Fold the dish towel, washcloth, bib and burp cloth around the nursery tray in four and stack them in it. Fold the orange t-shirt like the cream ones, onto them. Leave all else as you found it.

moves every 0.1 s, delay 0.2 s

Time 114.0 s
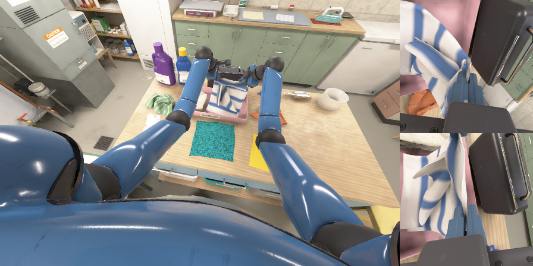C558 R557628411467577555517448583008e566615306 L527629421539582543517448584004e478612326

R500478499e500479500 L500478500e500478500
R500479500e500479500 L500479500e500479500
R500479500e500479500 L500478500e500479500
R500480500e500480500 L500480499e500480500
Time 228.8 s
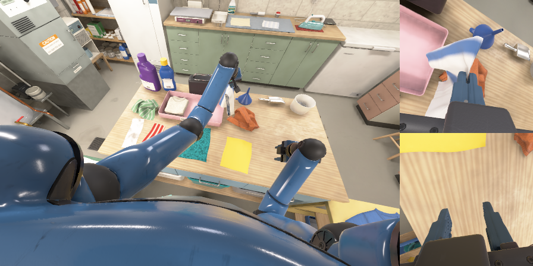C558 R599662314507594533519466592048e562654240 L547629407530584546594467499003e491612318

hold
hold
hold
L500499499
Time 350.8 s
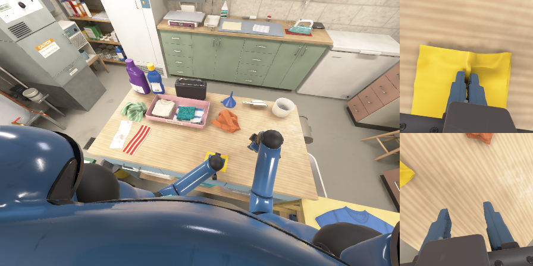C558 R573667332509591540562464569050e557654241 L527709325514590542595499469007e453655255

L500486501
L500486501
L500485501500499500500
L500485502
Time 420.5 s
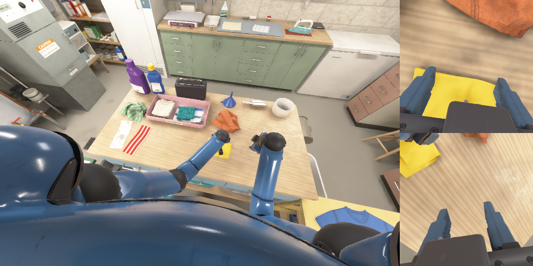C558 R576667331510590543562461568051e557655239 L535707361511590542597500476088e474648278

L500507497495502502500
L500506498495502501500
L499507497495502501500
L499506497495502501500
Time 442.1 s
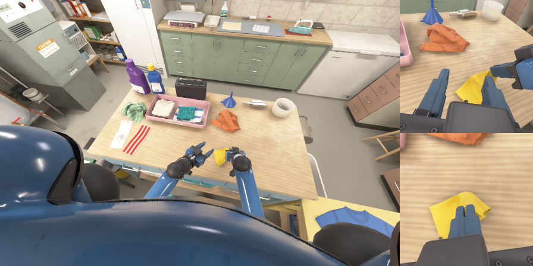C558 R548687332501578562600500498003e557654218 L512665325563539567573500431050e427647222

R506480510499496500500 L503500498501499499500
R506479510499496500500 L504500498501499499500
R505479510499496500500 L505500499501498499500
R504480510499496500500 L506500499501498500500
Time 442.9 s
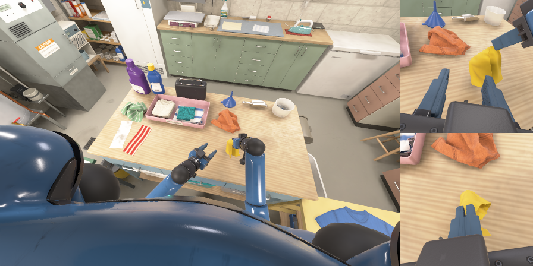C558 R552667341494581558599500511003e555655235 L516665324559535573577500437050e422647227

R500480506500498500500 L510498499501496499500
R499480506501499500500 L511498499500495499500
R498480506501499500500 L512498498500495500500
R498481505 L513497499501496500500
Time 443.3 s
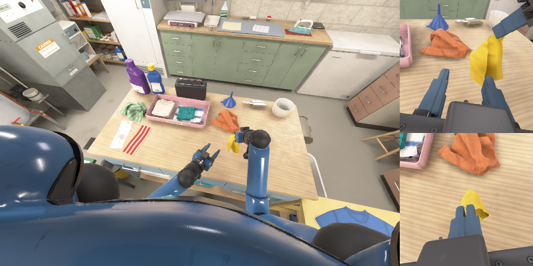C558 R552659343492581558599500514003e556654242 L520665324555534576581500441050e422649234

R497482505501499500500 L512497499501497499500
R496483505 L512498499501497499500
R496484504500499500500 L512498499501496500500
R496485503500498500500 L512498499500497500500
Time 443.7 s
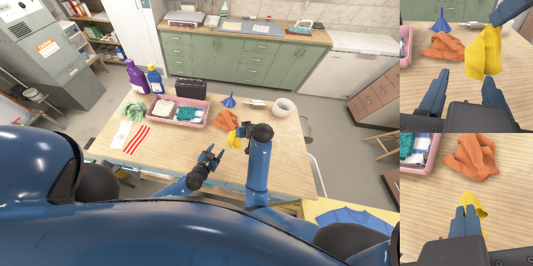C558 R551651346491580559599500515003e556653249 L525664323551532580584500446050e425651240

R496486503 L511498499500497499500
R497487503501499500500 L510498499
R497489502 L509498499501498500500
L505499499
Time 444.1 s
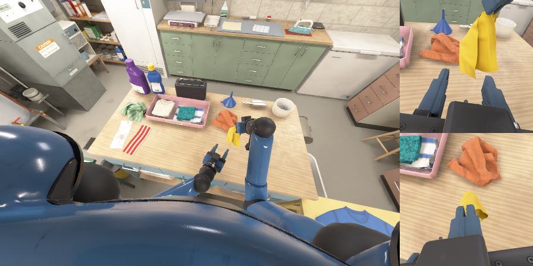C558 R549644347490580559598500517003e555652254 L531663323547531583587500451050e430652244

R499498500
hold
hold
hold
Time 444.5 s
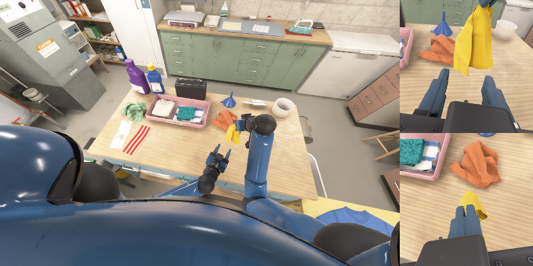C558 R548642348490580559598500517003e555651256 L533662323546531584588500452050e431653246

hold
hold
hold
hold
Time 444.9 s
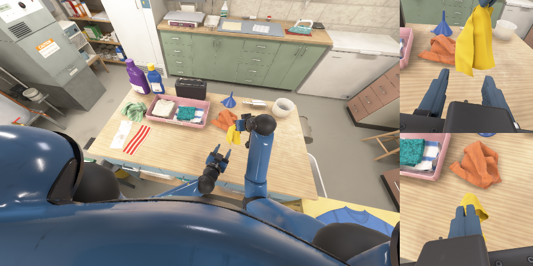C558 R549642348490580559598500517003e555651256 L533662323546531584588500452050e431653245

hold
hold
hold
hold
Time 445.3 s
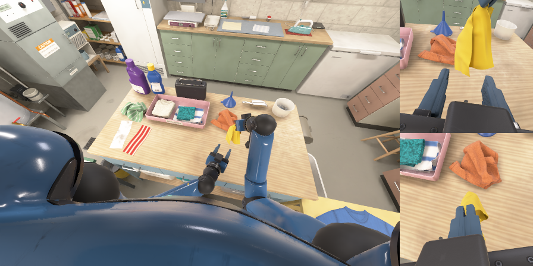C558 R549642348490580559598500517003e555651256 L533662323546531584588500452050e431653245

hold
hold
hold
hold
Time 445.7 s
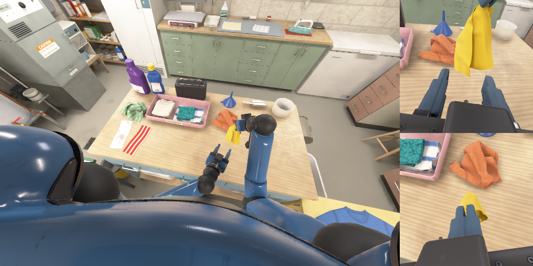C558 R549642348490580559598500517003e555651256 L533662323546531584588500452050e431653245

hold
hold
hold
hold
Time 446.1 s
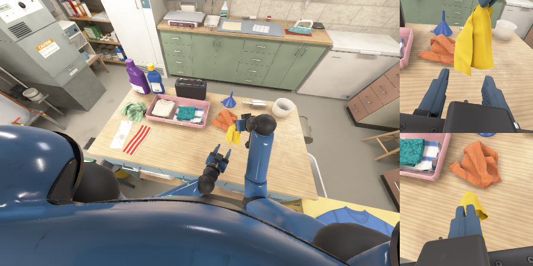C558 R549642348490580559598500517003e555651256 L533662323546531584588500452050e431653245

hold
hold
hold
hold
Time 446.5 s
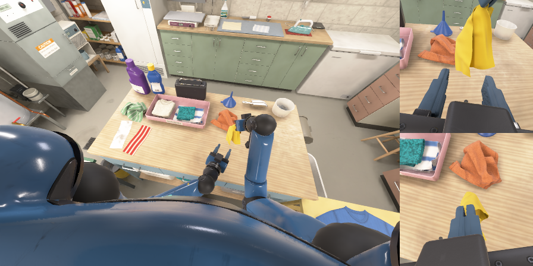C558 R549642348490580559598500517003e555651256 L533662323546531584588500452050e431653245

hold
hold
hold
hold
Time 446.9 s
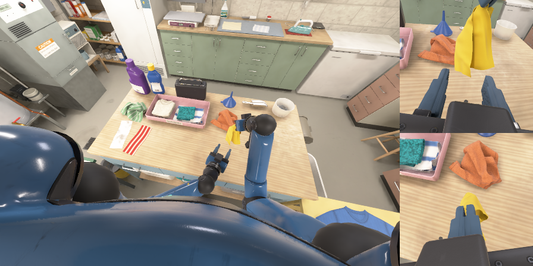C558 R549642348490580559598500517003e555651256 L533662323546531584588500452050e431653245

hold
hold
hold
hold
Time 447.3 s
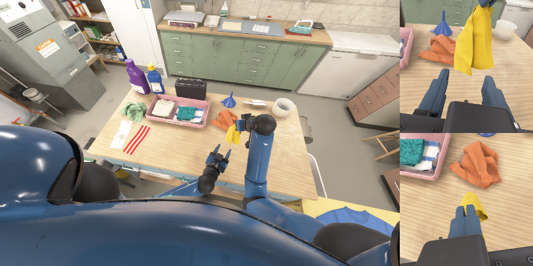C558 R549642348490580559598500517003e555651256 L533662323546531584588500452050e431653245

hold
hold
hold
hold
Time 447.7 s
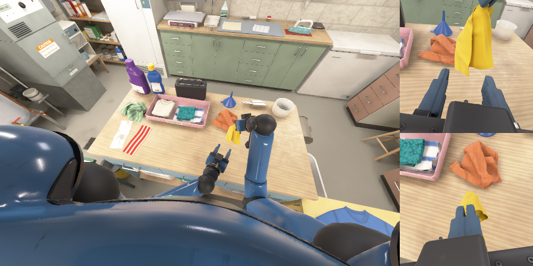C558 R549642348490580559598500517003e555651256 L533662323546531584588500452050e431653245

L501502501
L503505502499500500497
L504507503499499500500
L504508504
L504509504
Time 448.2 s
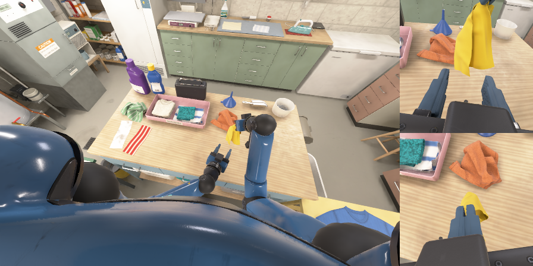C558 R549642348490580559598500517003e555651256 L534665324545531584588500453047e433653246

L505510505499499501497
L505509505
L505510504
L505510504
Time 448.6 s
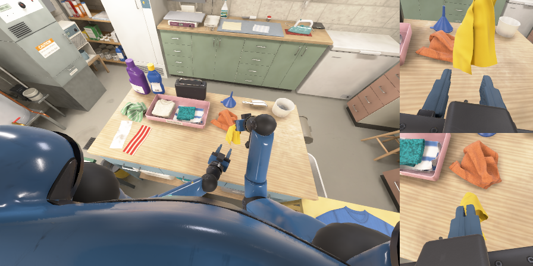C558 R549642348490580559598500517003e555651256 L536669326544532584589500453044e436654247

L505509505499499500497
L505509504
L504508503
L504507503
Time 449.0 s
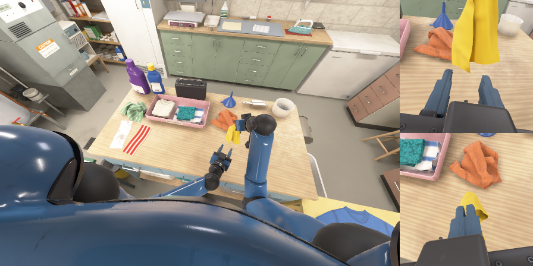C558 R549642348490580559598500517003e555651256 L538673328543533584589500454041e439654248

L503505503
hold
L500501500
hold
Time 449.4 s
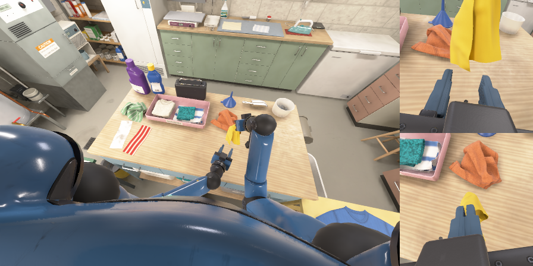C558 R549642348490580559598500517003e555651256 L539675329543533584589500454041e440654248

hold
L501500503500499500500
L503500506501498500497
L504501507502497499500
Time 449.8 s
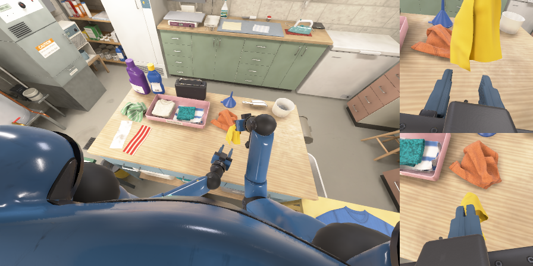C558 R549642348490580559598500517003e555651256 L540676330543533584589500455041e441655249

L504501508503497499500
L504501510503497499500
L504501511503497498497
L504501510503497498500
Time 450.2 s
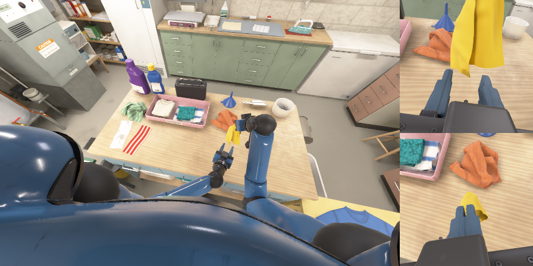C558 R549642348490580559598500517003e555651256 L541676334539528588591500459038e445655250

L504502510503496499500
L504502510503496499500
L504501509503497499500
L504501508502498499500
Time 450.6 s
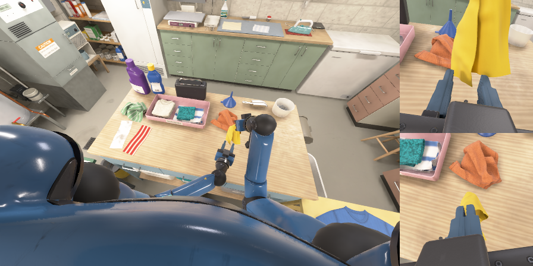C558 R549642348490580559598500517003e555651256 L543677339534523591594500465038e450655252

L502501506501498499500
L501500503
L500499500501500500500
L500500499
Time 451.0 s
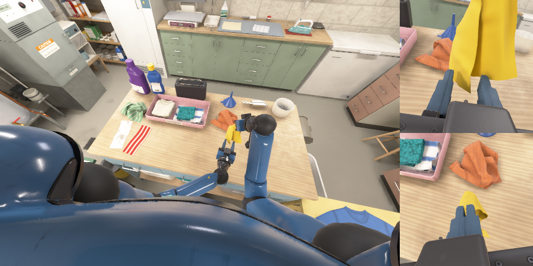C558 R549642348490580559598500517003e555651256 L544677341533521592594499467038e453655254

L500500500500500500462
hold
L500500500
hold
hold
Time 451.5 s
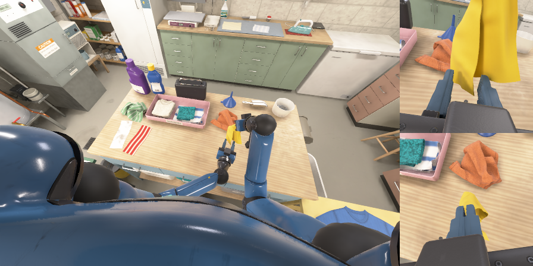C558 R549642348490580559598500517003e555651256 L544677341533521592594500467038e453655254

hold
hold
hold
hold
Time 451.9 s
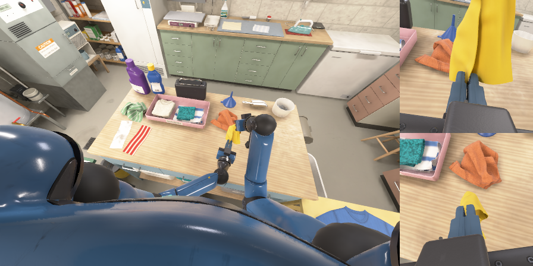C558 R549642348490580559598500517003e555651256 L544677341533521592594500467002e453655254

hold
hold
hold
hold
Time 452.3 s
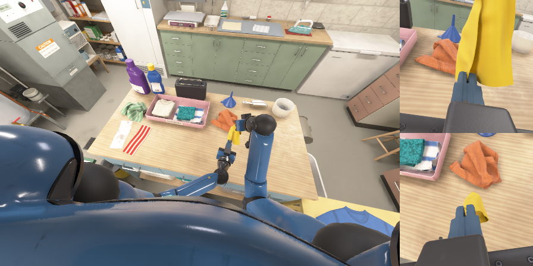C558 R549642348490580559598500517003e555651256 L544677341533521592594500467002e453655254

hold
hold
hold
hold
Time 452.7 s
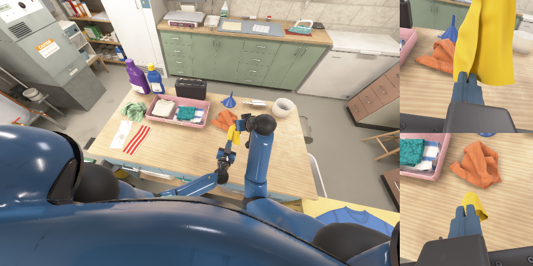C558 R549642348490580559598500517003e555651256 L544677341533521592594500467002e453655254

hold
hold
L496497501498502501500
L493494503497503502500
L491493505497504502500
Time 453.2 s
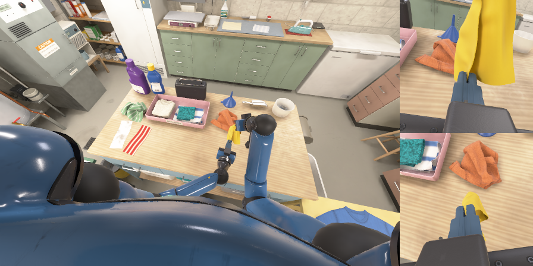C558 R548642348490580559598500517003e555651256 L544677341534523591594500465002e452655253

L490493505497504502500
L489492505497504502500
L489491505496505502500
L490491505496505502500
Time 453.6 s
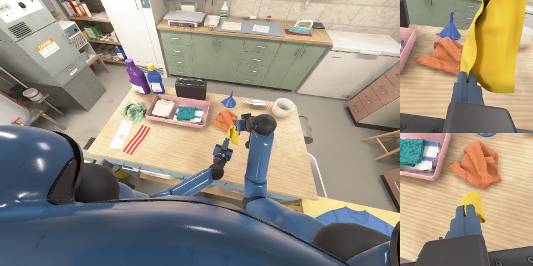C558 R549642348490580559598500517003e555651256 L539674343538528588592501460002e448655251

L490491506496505502500
L489491506496506502500
R500500500500500500527 L489490506496506503500
R502500500 L490489506495506503500
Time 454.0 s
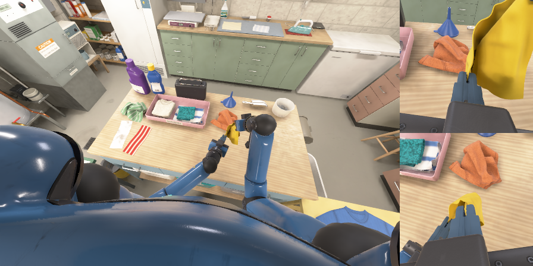C558 R549642348490580559598500517003e555651256 L535670346545535582588501452002e445655249

R503500499 L492490506495506503500
R503500499 L493490507495506503500
R502500499500500500510 L495489507494507503500
R505501498501499501500 L497489506494506503500
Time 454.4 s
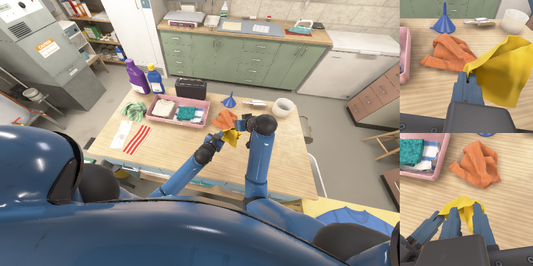C558 R550642348490580559598500517030e556651256 L531665349550543575583501444002e446655249

R510502497502498501500 L498489505494503503500
R513503495503498501500 L499489506494500503500
R514504494503498501503 L499489508493498504500
R514505494503498500500 L499488509493496504500
